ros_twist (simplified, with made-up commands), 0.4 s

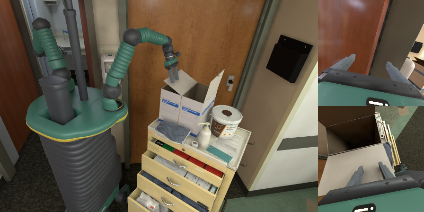R 445 -441 1346, -5 -36 -93, -99 13 0, 55. L 419 428 1397, 89 -46 -8, -46 -89 2, 110. Base. Camera -729 -824 1913, 78 32 -54, 42 -90 7

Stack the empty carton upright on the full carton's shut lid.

right_twist: {linear: {x: 0.001, y: 0.013, z: -0.093}, angular: {x: 0.03, y: -0.02, z: 0.00}}
right_gripper: {position: 0.055}
left_twist: {linear: {x: 0.000, y: 0.000, z: 0.000}, angular: {x: 0.00, y: 0.00, z: 0.00}}
left_gripper: {position: 0.110}
cmd_vel: {linear: {x: 0.000, y: 0.000}, angular: {z: 0.000}}
